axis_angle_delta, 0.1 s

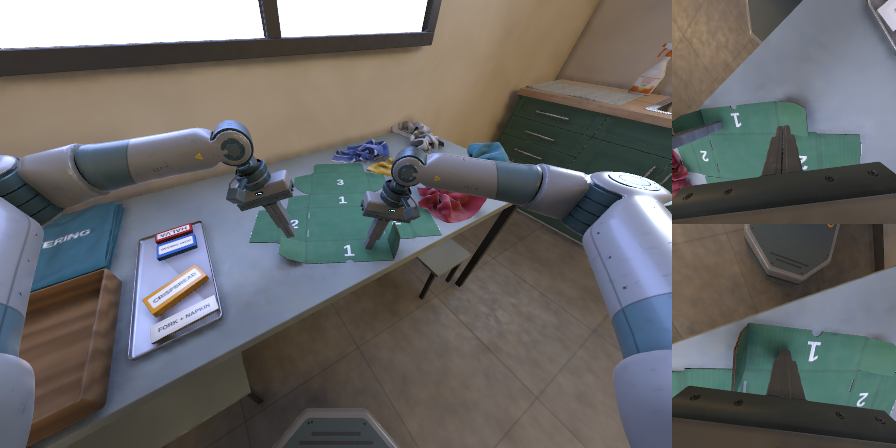R 579 -98 16, -1 24 -97, -5 97 25, 0. L 565 125 81, 2 -28 -96, -6 96 -29, 0. Base. Head 0 43. Camera 137 0 510, 73 0 -68, 0 -100 0

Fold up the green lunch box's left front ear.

right position: 0.0 0.0 -0.7; rotation: -0.20 0.97 -0.15 0.2; gripper: 0.4
left position: -0.3 5.7 -2.5; rotation: -1.00 0.01 0.00 3.0; gripper: 0.5
base: 0.0 0.0 0.0
